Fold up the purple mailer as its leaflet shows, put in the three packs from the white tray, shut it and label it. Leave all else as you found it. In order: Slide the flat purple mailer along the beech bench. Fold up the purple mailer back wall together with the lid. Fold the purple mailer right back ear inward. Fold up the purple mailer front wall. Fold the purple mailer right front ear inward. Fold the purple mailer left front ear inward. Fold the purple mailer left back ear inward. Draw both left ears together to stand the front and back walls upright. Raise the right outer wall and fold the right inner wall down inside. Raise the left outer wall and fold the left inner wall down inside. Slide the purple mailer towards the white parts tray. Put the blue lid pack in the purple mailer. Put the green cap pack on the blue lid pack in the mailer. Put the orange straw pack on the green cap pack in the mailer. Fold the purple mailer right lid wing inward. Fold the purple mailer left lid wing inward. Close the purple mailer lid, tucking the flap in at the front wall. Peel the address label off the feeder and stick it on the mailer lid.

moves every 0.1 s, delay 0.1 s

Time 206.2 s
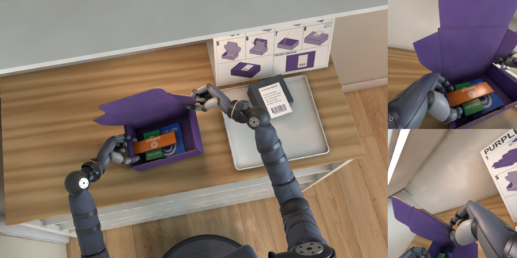C571 R497786368405526481480498598000t515536623i518550624m506544571r490540563l479539557e579808287 L453812337581557515518500402029t516484624i514422625m506456575r490460566l479461559e434814233

R500500500i502487495m500500497r500500497l500500498 L500491500500500501500t498509500i500493500
Rm500500497l500500498 L501485500500500502500t498509500i500494500m501500500
L503484501499500505500t500503499
Rm500500497r500501497l500501498 L504487501498500509500t501499500
R502502500 L504490501498500512500
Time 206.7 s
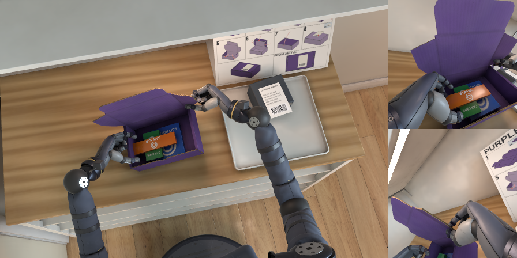C571 R497786368405526481480498598000t515535623i517550625m506544566r490540559l479540553e579808287 L454807337578560514518500402042t514493625i515416626m506457575r490460566l479461559e433813235

R504504500500501500500 L506494501497500514500t501499500
R506507501500502500500m500501498r499501499l500501499 L507496502497500516500
R508510501500503500500 L508496502497500517500
R510512501500504500500 L508496502497500517500
R510513501500504500500t502511497r500502499 L508496502497499517500
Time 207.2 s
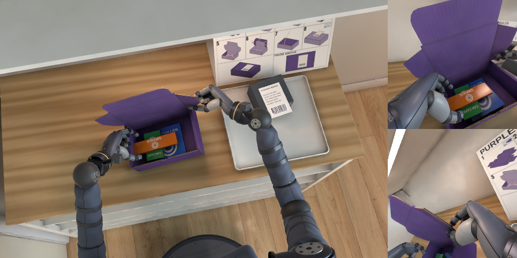C571 R499789368405526484483498598000t515535623i517549625m506545563r490541557l478541551e581809285 L456805338560580511518500402040t515491624i515416626m507456575r490460566l479461559e429810241

R510514501500503500500 L507497502497499517500
R510514501500503500500 L507497502496500517500
R509514501500504500500 L508497502496500517500
R508513501500504500500 L508497502497500517500
R506512501500503500500 L508498502497500517500
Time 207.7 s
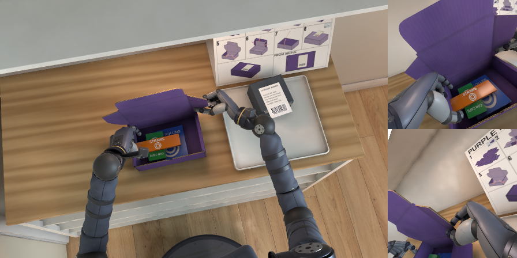C571 R504796369404526490489498599000t515535624i517549625m506545563r490543556l478542551e583811280 L459803339532595506519499402040t515491624i515416626m507456575r490460566l479461559e427805251

R506511500500502500500 L508498502497500517500
R505509500500502500500 L508498502496500517500
R504508500500502500500 L508498502496499517500
R503506500500502500500t502513496 L508498502497499517500
R502504500e496502496 L507498501497500515500
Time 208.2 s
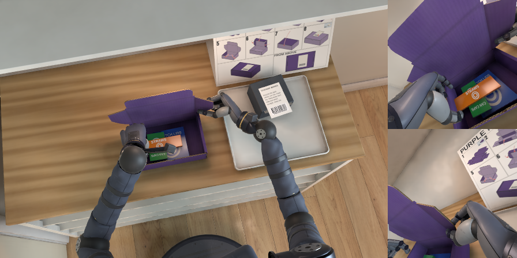C571 R507802370404526495494498600000t515535624i517549625m506545563r490543556l478542551e583813276 L462803340501600500520499402040t515491624i515416626m507456575r490460566l479461559e429800261

R501502500 L504499501498500509500
R500501500
L500500500
hold
hold
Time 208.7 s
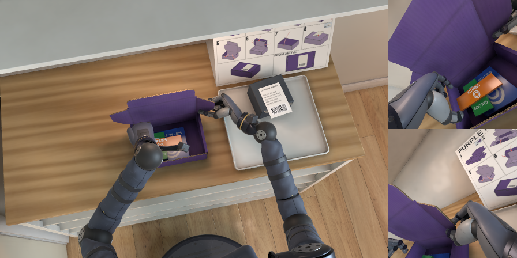C571 R508803370403526496495498600000t515535624i517549625m506545563r490543556l478542551e582813275 L463802340486599497521500402040t515491624i515416626m507456575r490460566l479461559e431797266

L500511500499501507500
L500522500498501513500
L500527500497500513500
L500526501498500510500
L500526500499500507500
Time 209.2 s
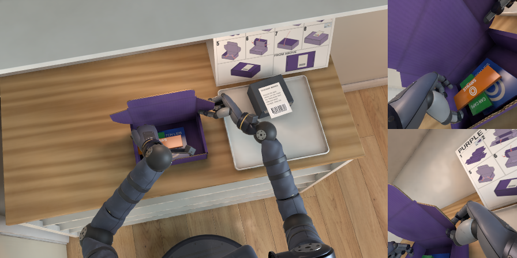C571 R508803370403526496495498600000t515535624i517549625m506545563r490543556l478542551e582813275 L463811340471596494520500402040t515491624i515416626m507456575r490460566l479461559e431797266

L500524500499500504500
L501517500
L503510501
L506505501
L508502502
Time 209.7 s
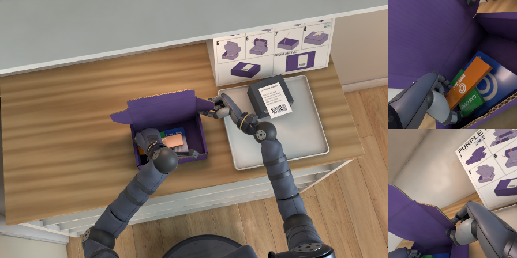C571 R508803370403526496495498600000t515535624i517549625m506545563r490543556l478542551e582813275 L463820341466594493520500402040t515491624i515416625m507456575r490460566l479461559e432800264

L511500502
L512500502
L513500502
L513500503
L511500503
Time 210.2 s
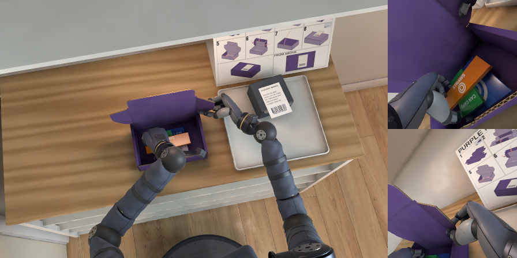C571 R508803370403526496495498600000t515535624i517549625m506545563r490543556l478542551e582813275 L469820342466594493520500402040t515491624i515416625m507456575r490460566l479461559e437800265

L509500502
L506499501
L503497500
L499488500
L497480499
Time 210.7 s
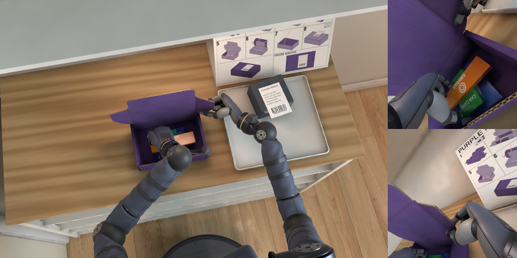C571 R508803370403526496495498600000t515535624i517549625m506545563r490543556l478542551e582813275 L473819342466594493520500402040t515491624i515416625m507456575r490460566l479461559e440800267

L497484499
hold
hold
hold
Rt501507498i501494498 L500493499501500496500t500492500i500508500
Rt501500500i500499500 L501486499502500493500t500489500i500512500
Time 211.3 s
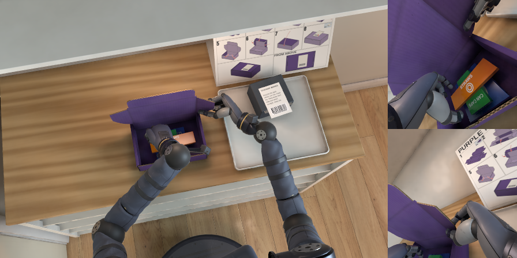C571 R508803370403526496495498600000t515535624i517549625m506545563r490543556l478542551e582813275 L472814342466594493520500402040t515491624i515416625m507456575r490460566l479461559e439798269

Rt500498500i500501500 L501483498502500491500t500489500i500512500e495498501
R501500500501500499500t500497500i500502500 L502484498501500491500t500490500i500512500e495498501
R506499500505498497500t500497500i500504500 L503486498502500491500t500491500i500506500e493496501
R513498500509496496500t500493500i498517501m500499503r500499502l500499501 L505488498502500491500t500499500i500502500e490494501
R518497500512495495500t500483500i498527500m500499507r500497503l500498504 L507491499502501490500t501491498i502513497m500500498r500500499l500500499e488494501
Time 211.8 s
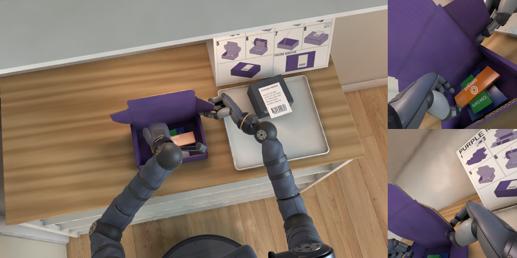C571 R508803370404528496494495600001t515531624i517549625m506545563r490543556l478542551e583813275 L473807341481598496520500402018t515477625i515432626m507457575r490460566l479461559e437797269

R518497501513495494500t500477499i498531499m500498507r500499505l500499503 L509494499502501489500t500498500i500502500m499500500r500499500l500499500e488495500
R517496502514495493500t499485500i499517499m500500504r500499503l501499505 L509497499502500489500t501491498i501509498m500500499r500500499l500500499e488496499
R516494503515494493500t500497500i500505500m500500505r500500502l501499504 L509497499502500489500t500501501i499495501m500500501r500500501l500500501e489497498
R515493503516493493500t499505500i500498500r500501504l501499504 L510497499502500488500e494501496
R514492504516493493500t500506500r500500504 L510498499502500488500
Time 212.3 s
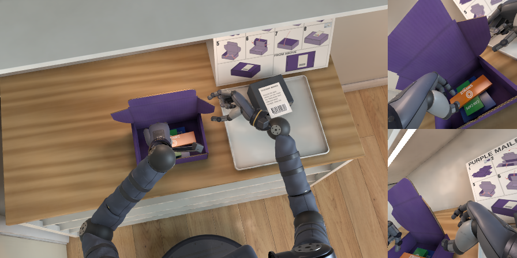C571 R518801370408540495483472595036t515510624i515579625m506544570r490541561l479539557e591811277 L478804341500600500519500402007t516469623i516439624m506457574r490460565l478461559e431795269

R512490504516494493500l500500502 L510499499502500489500
R510489503515494493500m500500501 L510498500502500489500
R508487503515494493500r500499501 L511498500502501489500
R507487503516494493500r500499501 L510499499502501489500
R507486503516493492500 L510498499503500488500
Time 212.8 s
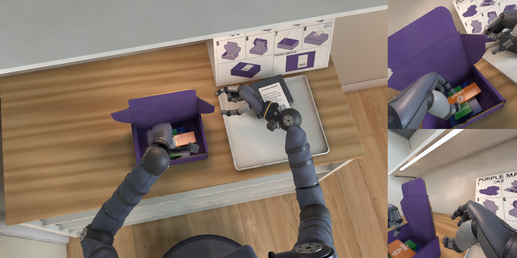C571 R524797372415553498467450580029t515516624i515577625m506543574r490541565l478539560e594807282 L485803341521598504519500402012t515472625i515434625m506457574r490460566l478461560e432798265

R507486503516493492500r500500501 L510498499503500488500
R505486503516494493500 L511499499502500489500
R503486501515494493500 L511499499502500489500
R501484500515494493500 L512500500502501489500
R498483498516494493500 L513502501502501489500
